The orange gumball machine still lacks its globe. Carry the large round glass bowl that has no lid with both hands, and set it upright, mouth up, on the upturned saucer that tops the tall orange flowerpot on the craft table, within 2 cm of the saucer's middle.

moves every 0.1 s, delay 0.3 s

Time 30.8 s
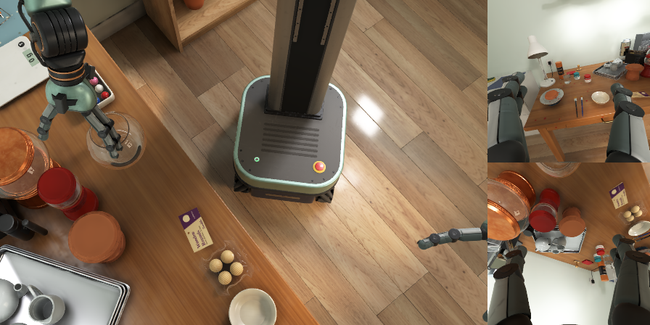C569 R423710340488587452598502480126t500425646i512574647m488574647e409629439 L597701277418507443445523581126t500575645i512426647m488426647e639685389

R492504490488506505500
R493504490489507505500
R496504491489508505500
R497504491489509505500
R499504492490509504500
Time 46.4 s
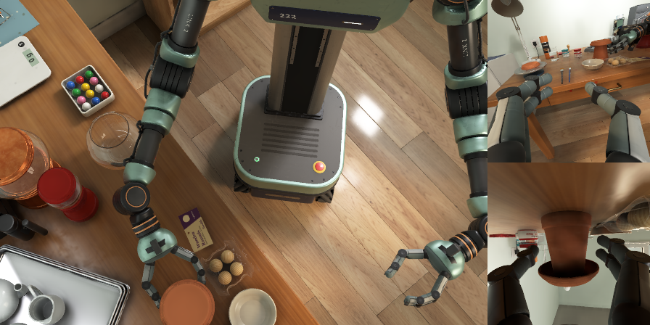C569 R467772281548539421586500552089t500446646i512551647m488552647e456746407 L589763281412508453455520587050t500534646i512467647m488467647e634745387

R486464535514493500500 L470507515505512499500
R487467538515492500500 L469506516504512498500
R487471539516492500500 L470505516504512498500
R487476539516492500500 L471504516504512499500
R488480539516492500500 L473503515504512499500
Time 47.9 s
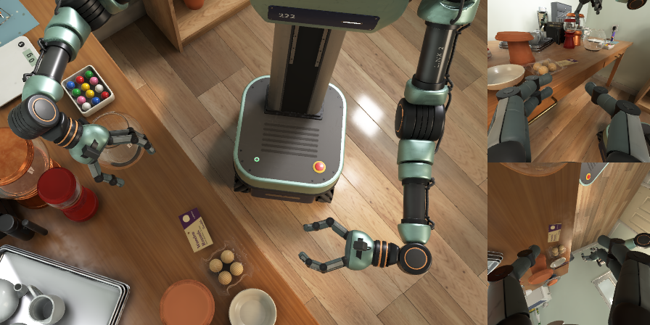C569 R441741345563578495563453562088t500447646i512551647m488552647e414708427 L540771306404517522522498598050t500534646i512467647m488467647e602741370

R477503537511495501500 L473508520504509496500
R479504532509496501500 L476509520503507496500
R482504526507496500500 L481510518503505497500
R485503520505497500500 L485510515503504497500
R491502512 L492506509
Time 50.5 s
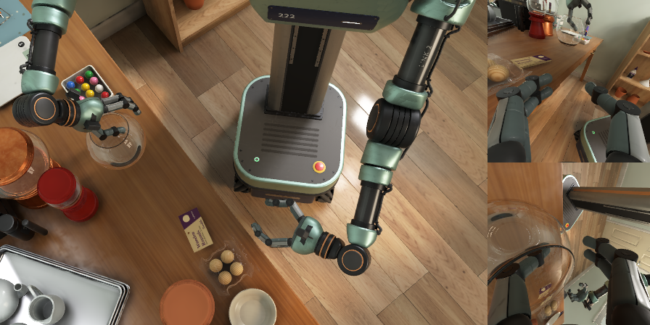C569 R433761378560575528555436553044t500466646i512527647m488529647e411698438 L518778321414520547544483588050t500534646i512467647m488467647e588734365

Rt500502500i500499500m500499500
hold
Rm500504501
R501498501
hold
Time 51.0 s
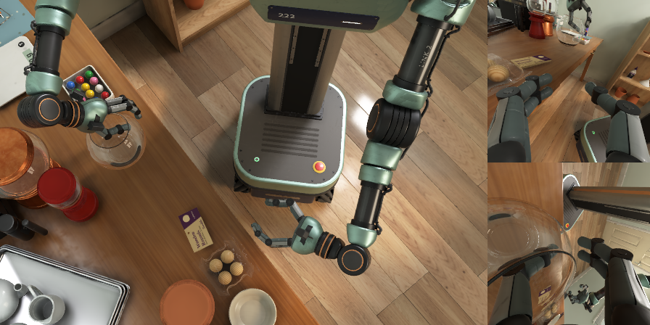C569 R433762378560575528555436554031t500475645i512523646m488523646e411699438 L518778321414520547544483588050t500534646i512467647m488467647e588734365

R501498501i500501500
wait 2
Rt500505500i500496500m500496500
Ri500495500m500495500
Rt500505500i500495500
Rt500505500i500495500m500495500
Rt500505500i500495500m500495500
Rt500505500i500495500m500495500
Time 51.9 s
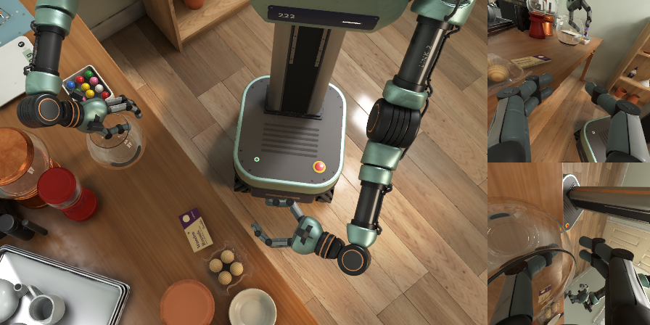C569 R433762378560575528555436554027t500478646i512522647m488522647e411699438 L518778321414520547544483588050t500534646i512467647m488467647e588734365

Rt500505500i500495500m500495500
Rt500505500i500495500m500495500
Rt500505500i500495500m500495500
Rt500505500i500495500m500495500
Rt500505500i500495500m500495500
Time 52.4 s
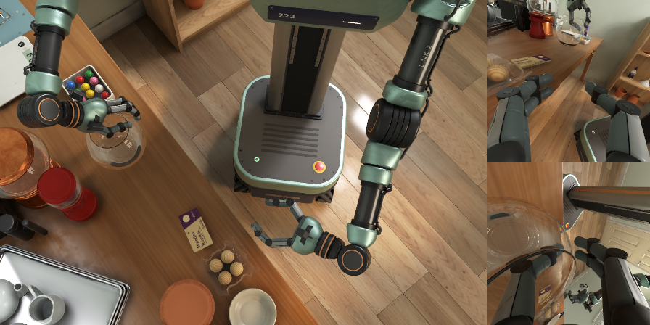C569 R433762378560575528555436554013t500485646i512515647m488515647e411699438 L518778321414520547544483588050t500534646i512467647m488467647e588734365

Rt500505500i500495500m500495500
R502498501t500505500i500495500m500495500
R507497498t500501500i500499500m500499500
R513496494t500509495i500493496m500493496
R520497490500502500500t500518489i500487493m500487493
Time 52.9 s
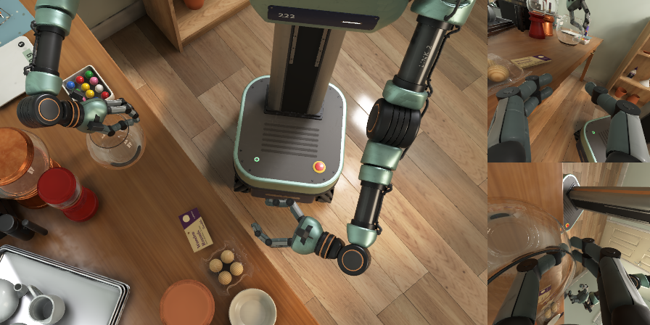C569 R433762378560575528555436554000t500492646i512509647m488509647e411699438 L518778321414520547544483588050t500534646i512467647m488467647e588734365

R525497487500505500500t500524485i500482490m500483491
R527497485500509500500m500486493
R528497484500513500500t500522487i500480490
R528498483500515500500
R527498482499517500500
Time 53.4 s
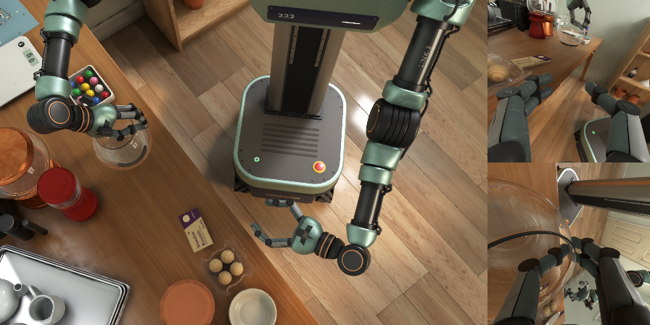C569 R443761372561575525558436550000t500494645i512509647m488505645e414707437 L518778321414520547544483588050t500534646i512467647m488467647e588734365

R525498483499518500500
R524498484500519499500
R523498483500519499500
R521499483499518500500
R520499484499518500500
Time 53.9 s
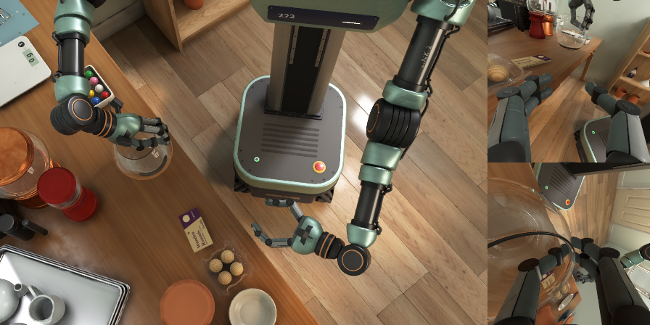C569 R457761362566575505571436530000t500494645i512508646m488505645e414707439 L518778321414520547544483588050t500534646i512467647m488467647e588734365

R520498485500518500500
R519498485500518500500
R519498484499519500500
R518498485499518500500
R518498485500518500500
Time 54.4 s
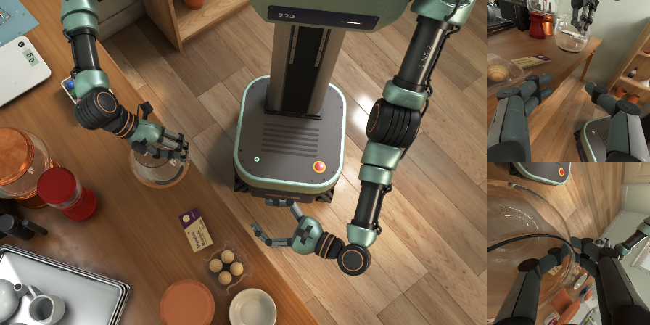C569 R468761353564575483577436504000t500494645i512508646m488505645e415709441 L518778321414520547544483588050t500534646i512467647m488467647e588734365

R518498485500519500500
R518499485500519500500
R519499486500518500500 L500499501
R520498487499518500500 L498499503
R521498489499518500500 L494500505
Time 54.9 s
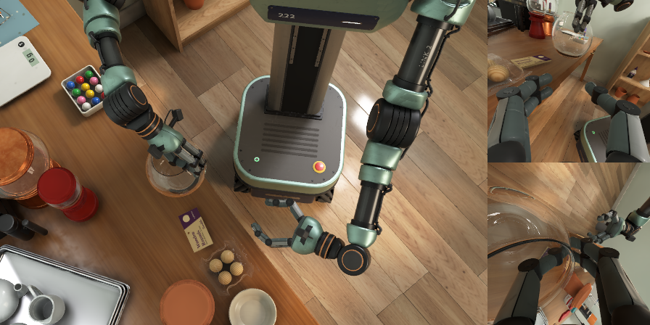C569 R478761344554575462574436478000t500494645i512507646m488506645e425725442 L518778321414520547544483588050t500534646i512467647m488467647e588734365

R521498492500517500500 L490501508
R521498491500516500500 L486502510
R520499490500514500500 L484502511
R518499489500510500500 L485502510
R516498488500506500500 L488502509
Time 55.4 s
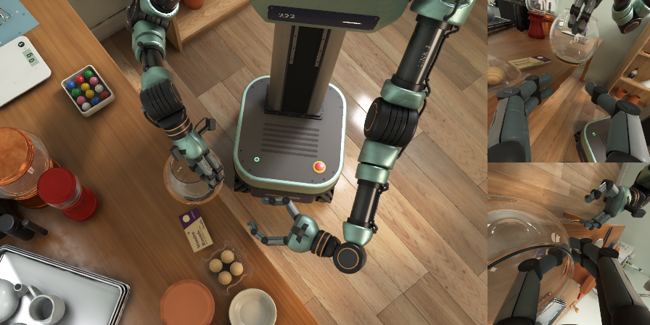C569 R488761337539575446562436455000t500494645i512506646m488507646e456750440 L514779324414520547544483588050t500534646i512467647m488467647e585735366

R514498488 L490501508
R512498489 L492501506
R508499492 L495500504
R506499494 L497499503
R504499497
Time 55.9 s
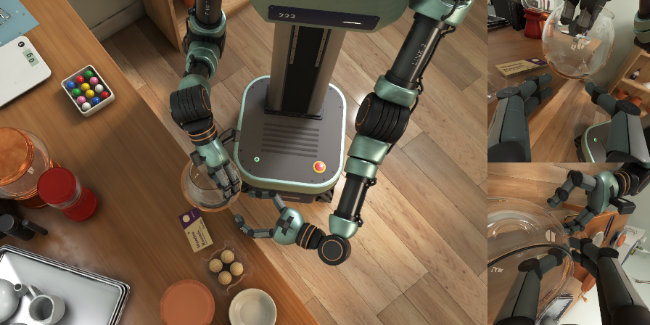C569 R497761330531575442556436447000t500494645i512506646m488507646e485757432 L506780328414520547544483588050t500534646i512467647m488467647e581735369

hold
hold
hold
hold
R500494497 L500493498t500496500i500504500m500504500
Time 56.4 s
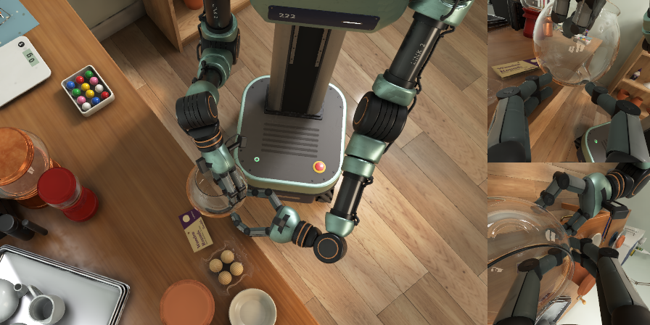C569 R499761328531575442556436447000t500494645i512506646m488507646e489757430 L505781328414520547544483588050t500534646i512467647m488467647e581735369

R500489492500499500500 L500488493500499500500t500488500i500512500m500512500
R501484485499497500500 L501483487500497500500t500488500i500501500m500512500
R501482479499496500500 L501480482500496500500t500494500m500504500
R502480474500494500500 L500478478500495500500t500500499i500502499m500498500
R502477470500492500500 L500476474499493501500m500496499
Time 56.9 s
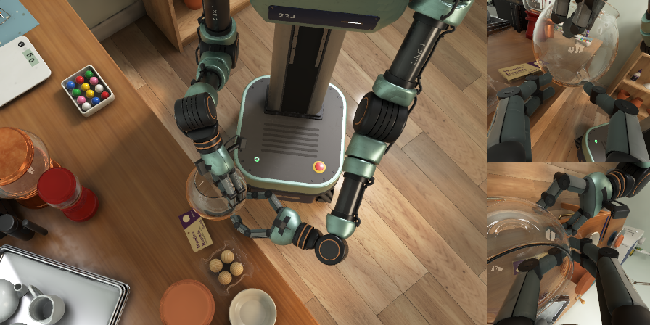C569 R499757324532575442557436449000t500494645i512506646m488507646e488757424 L505777325413521545542483589038t500527646i512469648m488475647e581735368

R502477469500492500500 L500476473499491501500t500502499
R501477469500492500500 L500477473500491500500
R501476468499491500500 L499475472500492501500m500499500
R501477469499491500500 L499476473500492501500
R501476470500491500500 L498475474500491501500
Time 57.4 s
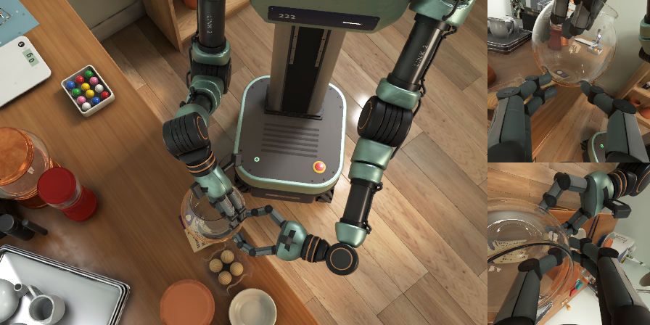C569 R499746308540575447563436456000t500494645i512506646m488507646e483751402 L506766310408521533529483594040t500528645i512467647m488474646e583732365

R500473471500490500500 L498472475499490500500
R497472472499489500500 L496472477499488500500
R494473472499487500500 L492473477500487501500
R491479470500485500500 L488478476500485501500
R489485468500484500500 L485484475499483500500
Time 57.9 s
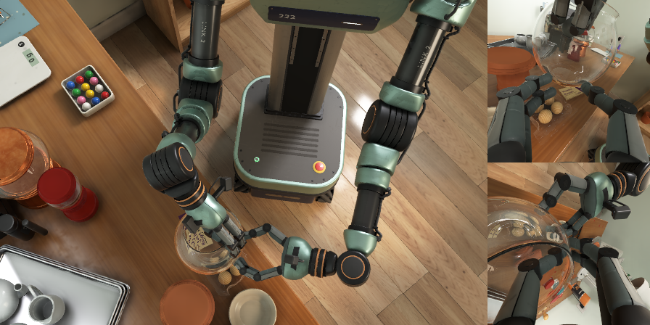C569 R499734292549575455570436469000t500494645i512506646m488507645e478738381 L506753295404521515512483598041t500528645i512467647m488473646e583730362

R487492470499485500500 L484491476499484500500
R486495472499486500500 L483494477500486501500
R488499477499489501500 L485498481500489501500
R491501481499493501500 L487500484499493500500
R494503486499496500500 L491501487499496500500
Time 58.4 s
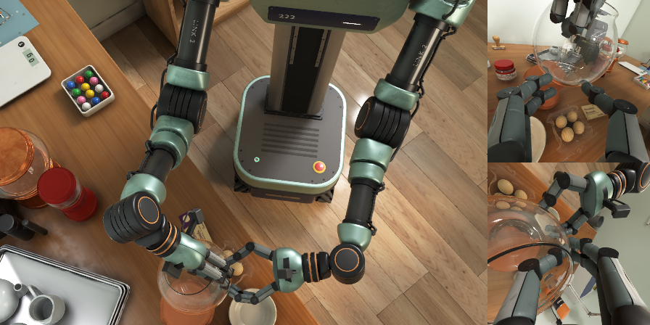C569 R493727275560575471576436490000t500494645i512506646m488506645e471716364 L499747280403521488484483597041t500528645i512467647m488473646e579729363

R497503490 L494502491
R499502495 L497501496
R502500500500500501500
hold
hold
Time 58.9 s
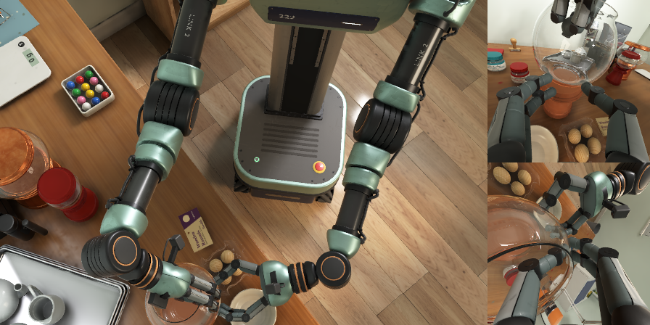C569 R489729267562575475576435496000t500494645i512506646m488506645e470704358 L494749272404521481477483596041t500528645i512467647m488473646e578722357

R502503501501500501500 L499501503501500501500
R502507500502500502500 L498506502502500502500
R502508500502500502500 L499507502502500502500
R503506501501500502500 L500505503501500502500
R503505502 L501503504
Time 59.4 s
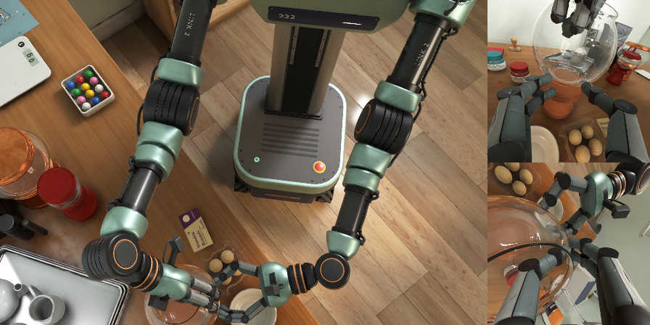C569 R489731267560576476577437495000t500493645i512506646m488506645e470702357 L494750272404520481477481596041t500528645i512467647m488473646e578720356

R502504502 L501501504500500500500
L501500504
hold
R501500502
hold
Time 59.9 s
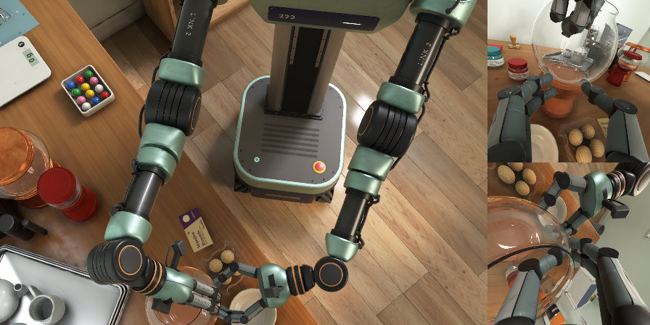C569 R489733266559577477578438495000t500494645i512506646m488507646e471702357 L493753272404518481477480595040t500528645i512468647m488473646e578717354

hold
hold
hold
hold
hold
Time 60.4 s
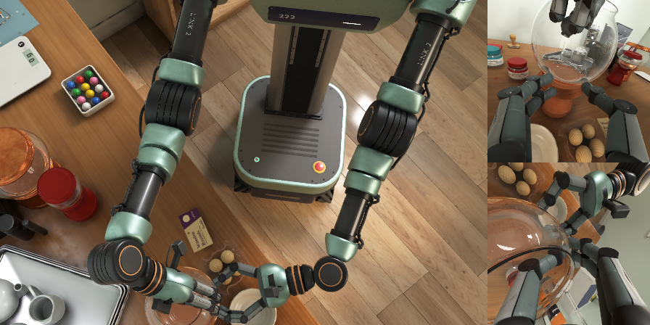C569 R489734266559577477579438495000t500494645i512506646m488507646e471702357 L493753272404518481477480595040t500528645i512469647m488473646e578717354

Rt500517491i500488494m500488495
Rt500506497i500496498m500496498 Lt500503500i500500499m500497500
R500498503t500499500i500501500m500501500 Lt500508501i500496500m500492501
Rt500498500i500502500m500502500 Lt500511501i500494500m500490501
R500497502t500497500i500503500m500503500 Li500493500m500491500
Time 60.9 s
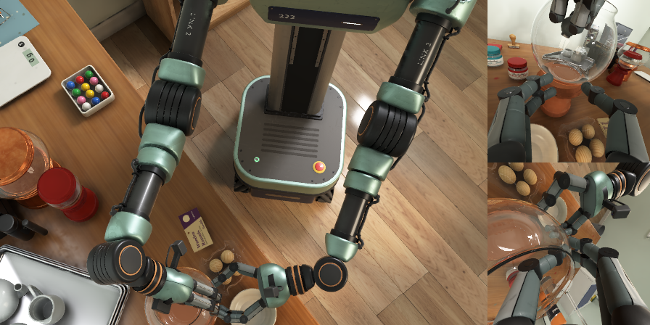C569 R489734266559577477579438495000t500493645i512506646m488508646e471702357 L493753272404518481477480595040t500528645i512469647m488473646e578717354

R499496502t500496500i500504500m500503500 L503498503t500505500i500496500
R495490504t500487500i500512500m500512500 L510497504
R491485507t500479500i500520500m500519500 L519495505m500499500
R488480509 L525494507
R483472513496500502500 L535492508
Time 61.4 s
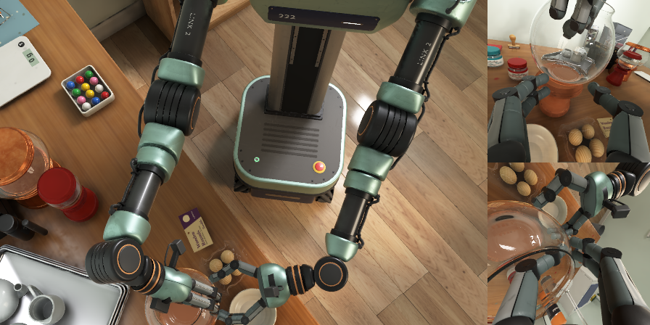C569 R488732267559577477579438494008t500487645i512512646m488513646e470702357 L495753272404518481477480595059t500539646i512462647m488462646e579720356

R478467518492499503500t500495500 L543492509
R479474525489498504500 L541492509
R481482530487497505500 L536493508
R482495532485496505500 L530494506
R482507531484496505500i500501500 L527495505
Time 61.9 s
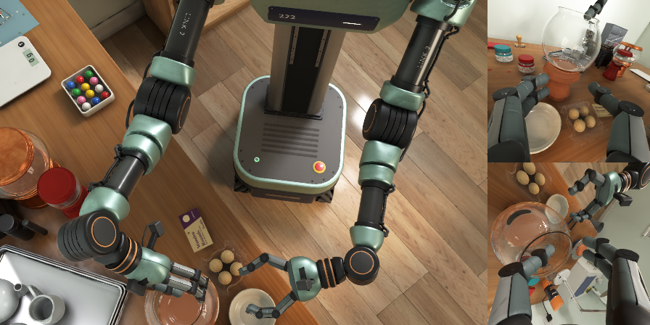C569 R477718274556577469581441502043t500469645i512529646m488530646e463708362 L513750276404519481477480595060t500539646i512462647m488462646e587735366

R484517527484497506500 L525496505
R486522522484497506500 L523496505
R489525517484496506500 L520496504
R491528513484496506500 L517497503
R493530509484497506500 L511498502
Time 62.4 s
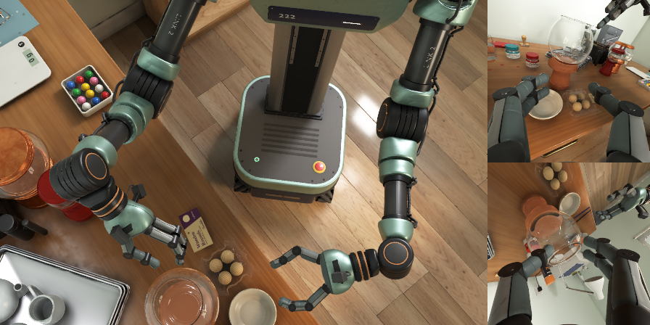C569 R467723289551570450586454523044t500469645i512530646m488530646e449727383 L528748279404519481477480595060t500539646i512462647m488462646e596740370

R494533506483497506500
R496532503484496506500
R496534502484497506500 L500499501
R497536499483497506500
R499537497484497506500
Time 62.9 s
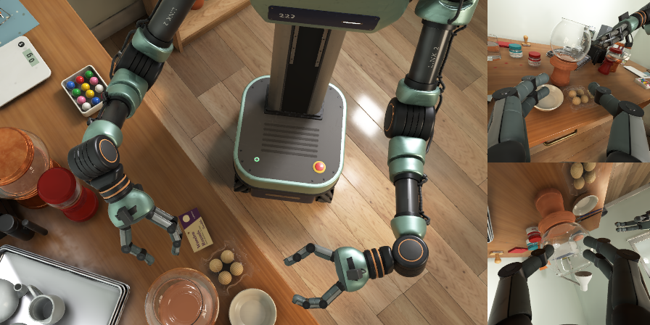C569 R463740292548558434588473540044t500469645i512530646m488530646e443737404 L533747280404519481477480595060t500539646i512462647m488462646e599741370

R500536496486497505500
R501535495487498505500
R501531495490499504500
R501527496493499503500
R501515497495499502500
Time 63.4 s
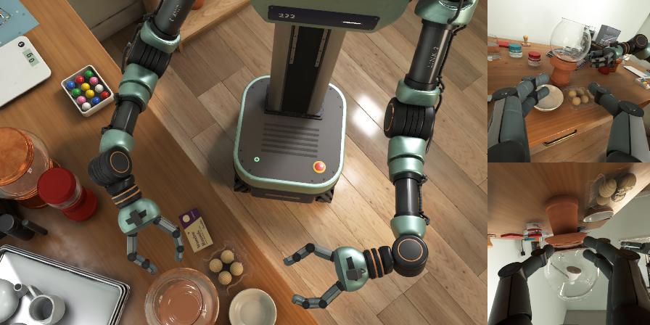C569 R462760290547541422587494550044t500469645i512530646m488530646e448744414 L532747280404519481477480595060t500539646i512462647m488462646e599741370

hold
hold
hold
R503500497t500497500i500503500m500503500
R505502492t500488500i500512500m500512500
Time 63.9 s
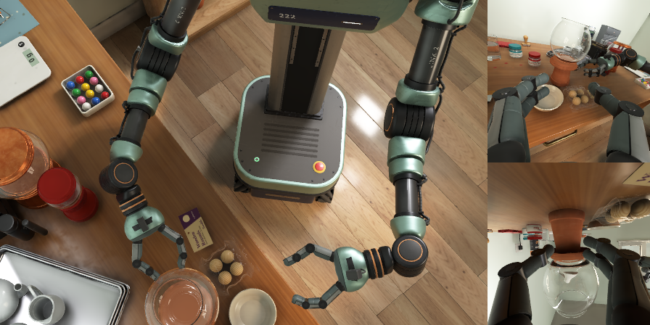C569 R462768288547536420586501551044t500469645i512530646m488530646e452746413 L532747280404518481477480595060t500539646i512462647m488462646e599741370

R507504486t500480500i500520500m500520500
R509506483t500476500i500524500m500524500
R513508478i500518500m500518500
R514509475i500510500
R514509475
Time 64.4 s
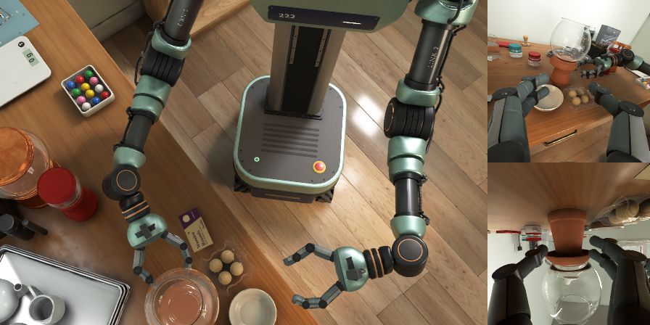C569 R465770283547537420586500551078t500452645i512547646m488547647e456746407 L532747280404519481477480595060t500539646i512462647m488462646e599741370

R513509478
R511507481
R509505486
R505502493
hold
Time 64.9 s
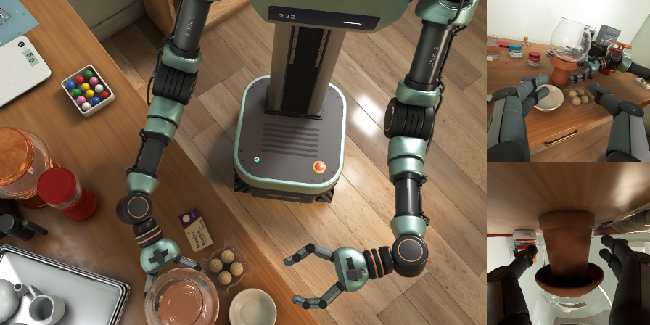C569 R472776270547536420586500551097t500442645i512556646m488557647e465743393 L532747280404518481477480595060t500539646i512462647m488462646e599741370

R500499501
hold
R501499501
hold
Rt500507500i500495500m500496500
Rt500515500i500488500m500489500
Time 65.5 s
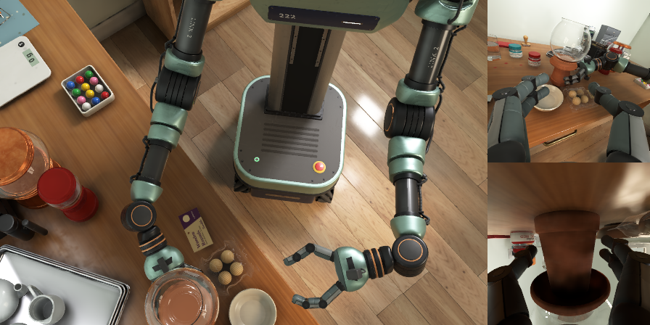C569 R474777268547537420586500551097t500442645i512556646m488557647e466742391 L533747280404518481477480595060t500539646i512462647m488462646e599741370

Ri500488500m500489500
Rt500508500i500488500m500489500
Rt500492500i500495500m500489500
Rt500498501m500498500
Rt500510500i500489499m500493499
Rt500523498i500482498m500486498
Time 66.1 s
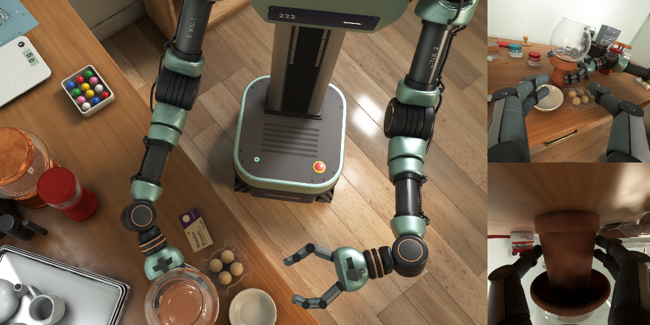C569 R474777268547537420586500551077t500451645i512546646m488544647e466742391 L532747280404518481477480595060t500539646i512462647m488462646e599741370

Rt500524497i500480498m500483498
Rt500527496i500475497m500478497
R499498502i500474497
R497495503
R495491506500502500500
R492487510500504500500t500527496i500475496
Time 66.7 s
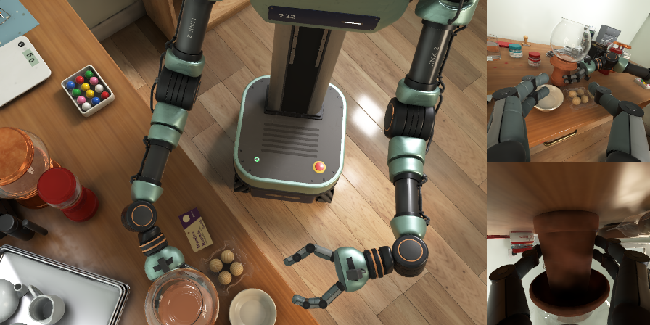C569 R474777268547537420586500551073t500453646i512544646m488541647e466742391 L533747280404518481477480595060t500539646i512462647m488462646e599741370

R490484514499507500500
R489485517499509500500
R489485518499511500500
R487485518499512500500
R487487518499513500500
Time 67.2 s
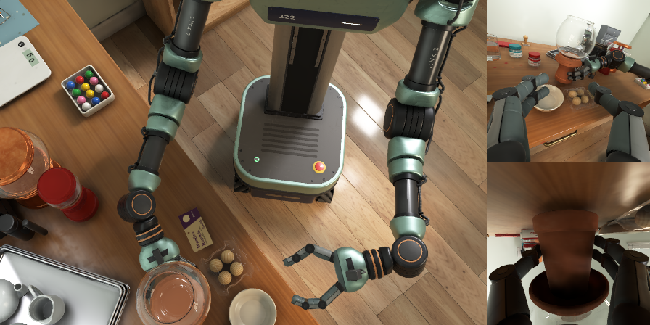C569 R468773273539538416591500542073t500453646i512543647m488541647e463746400 L532747280404518481477480595060t500539646i512462647m488462646e599741370

R488488517499513500500
R489489516499513500500
R490490516499513500500
R491490515500514500500
R490490515500514500500
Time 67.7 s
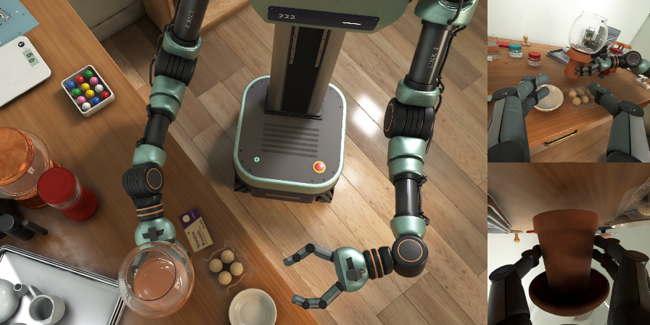C569 R460767282518537409598501519073t500453646i512543647m488541647e462751414 L532747280404518481477480595060t500539646i512462647m488462646e599741370

R490491514499513500500
R490493514499514500500
R490493513499514500500
R489494513499513500500
R489496512500513500500
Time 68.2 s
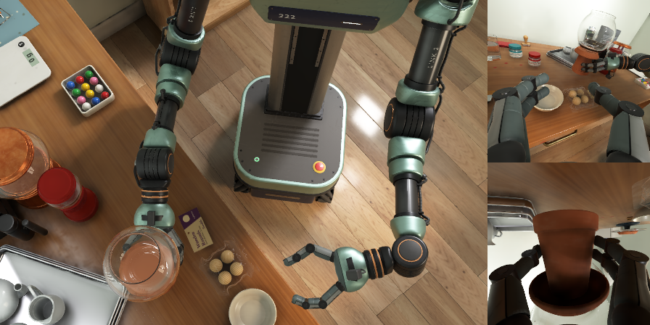C569 R454764289494537407600501494073t500453646i512543647m488541647e465753422 L532747280404519481477480595060t500539646i512462647m488462646e599741370

R488498512500514500500
R487498511499514500500
R487499510499514500500
R487500510500514500500
R487501510500514500500
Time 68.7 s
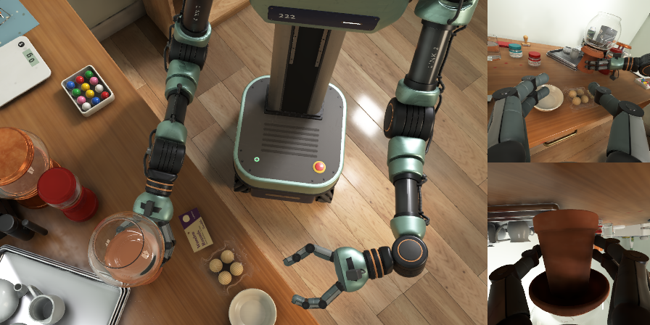C569 R446764295471537412595500469073t500453646i512543647m488541647e470755425 L532747280404519481477480595060t500539646i512462647m488462646e599741370

R486502510500513501500
R485503510500513501500
R485503509500514500500
R485503509500513500500
R485504509500512501500
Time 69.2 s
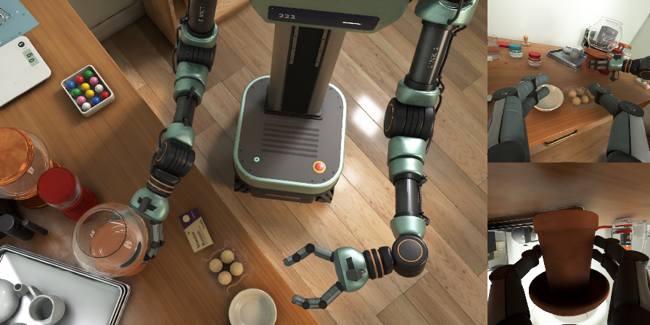C569 R437766300450537422584500446073t500453646i512543647m488541647e474755424 L532747280404519481477480595060t500539646i512462647m488462646e599741370

R485505509500511501500
R486506509500510500500
R487506508499509500500
R489506507499508500500
R490507506500507500500
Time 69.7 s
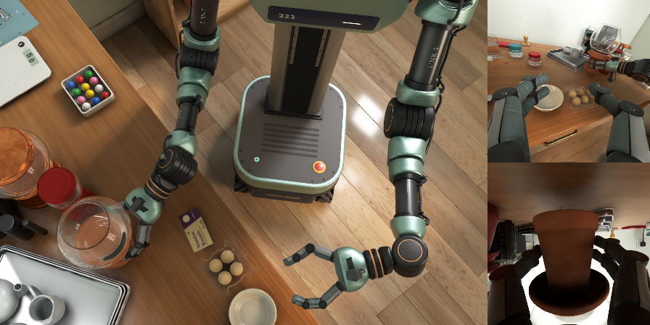C569 R428770304434537435570500429073t500453646i512543647m488541647e476755421 L532747280404519481477480595060t500539646i512462647m488462646e599741370

R493508505500505501500
R496507504500503501500
R499504503
R500500502
R501499502
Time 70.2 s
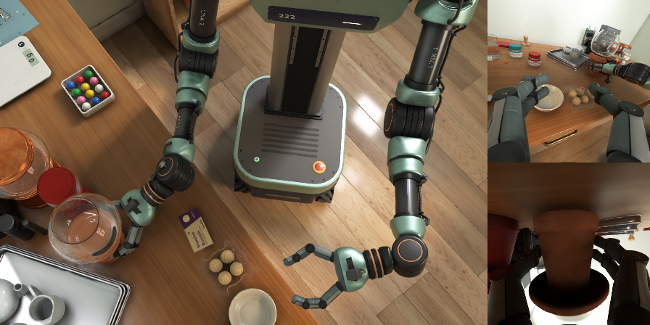C569 R422776306427537443562500421073t500453646i512543647m488541647e476755419 L532747280404519481477480595060t500539646i512462647m488462646e599741370

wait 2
R501499501t500514499i500487499m500489499
Rt500499500i500499500m500499500
R502499502t500499500i500502500m500502500
Rt500498500i500503500m500503500
R502498503t500497500i500504500m500504500
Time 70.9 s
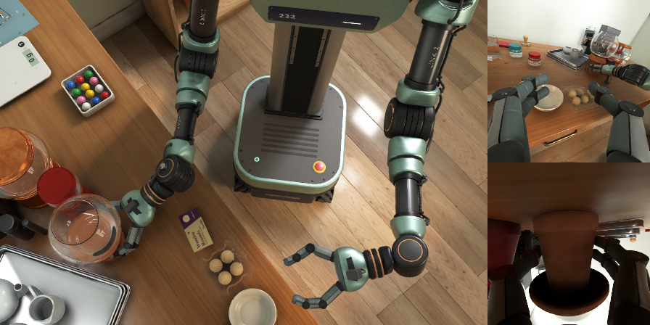C569 R422776306427536443562500421074t500451645i512544647m488541647e475755419 L532747280404518481477480595060t500539646i512462647m488462646e599741370

R503498503t500493500i500508500m500511500
R510495508t500490500i500511500m500513500
R518491514t500494500
R526487522
R529485528500499500500
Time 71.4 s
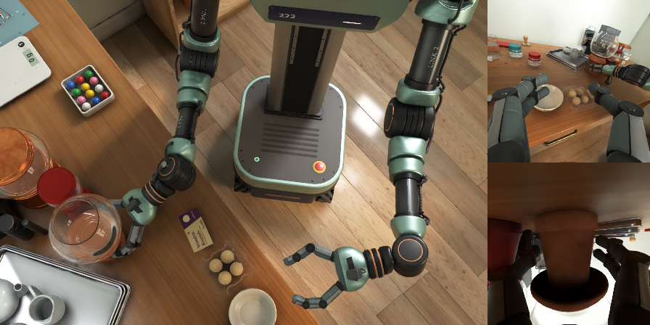C569 R424775308427536443562500421090t500444646i512552647m488551647e477755421 L532747280404518481477480595060t500539646i512462647m488462646e599741370

R528487530500494500500
R523489531500489500500
R517492528500487500500
R512495524500488500500
R510496521499490500500
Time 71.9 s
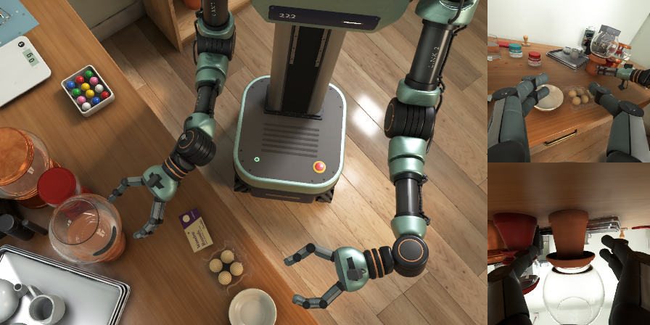C569 R438769323432537437568500427098t500442646i512557647m488557647e486757438 L533747280404518481477480595060t500539646i512462647m488462646e599741370

R509497519499491500500
R506498512
hold
hold
hold
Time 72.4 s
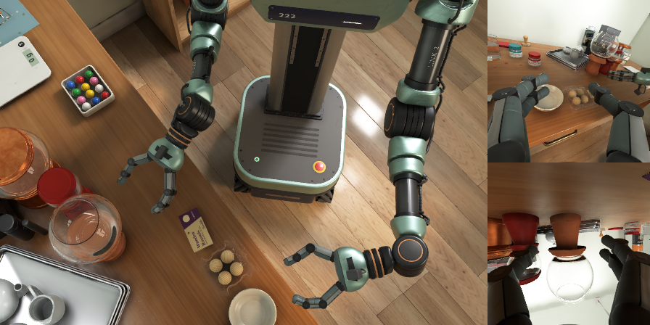C569 R443767333444537425580500440098t500442646i512557647m488557647e481753455 L533747280404518481477480595060t500539646i512462647m488462646e599741370

hold
hold
hold
R500499501
hold
